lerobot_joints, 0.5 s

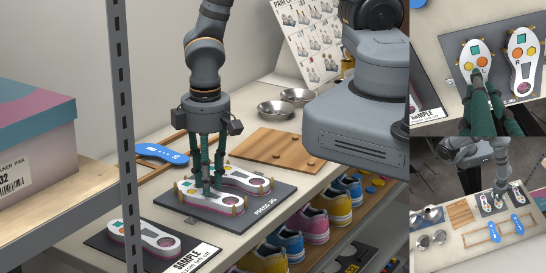R joints 49 -97 49 114 -4 19 12, 389 133 53, -1 0 -100, 50 -87 0, 31. Torso joints 874. Camera -386 1154 740, 55 -73 -41, -80 -60 -2
{"j1.pos": 49.4, "j2.pos": -97.2, "j3.pos": 49.3, "j4.pos": 114.4, "j5.pos": -4.0, "j6.pos": 19.2, "j7.pos": 12.1, "grip.pos": 24, "t1.pos": 874.4}

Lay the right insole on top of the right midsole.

{"j1.pos": 48.5, "j2.pos": -80.8, "j3.pos": 49.8, "j4.pos": 105.8, "j5.pos": -7.3, "j6.pos": 28.9, "j7.pos": 8.0, "grip.pos": 68, "t1.pos": 874.4}
